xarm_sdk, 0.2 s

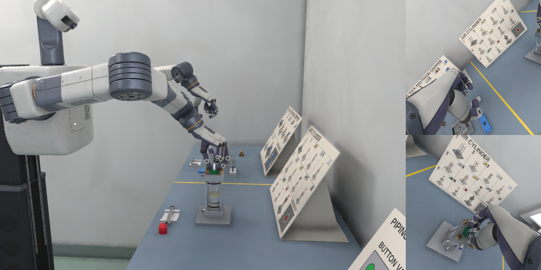R 561 5 179, 1 0 -100, 100 0 1, 16, tips 15 31 124, 23 62 126, 6 61 124, -10 40 66, -21 39 60. L 500 370 271, 0 -1 -100, -98 17 0, 14, tips 18 -26 107, 18 -68 108, 6 -43 74, -10 -41 66, -21 -39 60. Base. Camera 644 -1139 517, -10 97 -20, 99 10 -1
right.set_servo_cartesian([561.4, 5.0, 178.9, 179.7, -0.3, 90.0])
right.set_gripper_position(138)
right.move_thumb(14.6, 31.0, 124.2)
right.move_index(23.4, 62.0, 125.7)
right.move_middle(6.2, 61.4, 124.1)
right.move_ring(-9.5, 40.0, 66.1)
right.move_little(-21.1, 39.0, 59.5)
left.set_servo_cartesian([499.9, 370.3, 271.3, -179.9, -0.3, -100.0])
left.set_gripper_position(126)
left.move_thumb(17.6, -26.4, 106.6)
left.move_index(17.6, -67.6, 107.9)
left.move_middle(6.0, -43.5, 74.2)
left.move_ring(-9.7, -40.6, 65.9)
left.move_little(-21.4, -39.2, 59.7)
base.move(0.0, 0.0, 0.0)

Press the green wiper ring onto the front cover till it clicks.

right.set_servo_cartesian([560.8, 4.1, 179.9, 180.2, -0.3, 90.0])
right.set_gripper_position(132)
right.move_thumb(15.6, 32.6, 124.3)
right.move_index(23.7, 62.0, 125.3)
right.move_middle(6.2, 63.5, 126.1)
right.move_ring(-9.6, 40.1, 66.6)
right.move_little(-20.6, 38.9, 59.2)
left.set_servo_cartesian([501.0, 370.4, 271.0, -180.0, -0.3, -100.0])
left.set_gripper_position(127)
left.move_index(17.8, -67.9, 107.9)
left.move_middle(6.0, -43.5, 74.3)
left.move_little(-20.6, -39.3, 59.1)
base.move(0.0, 0.1, 0.0)
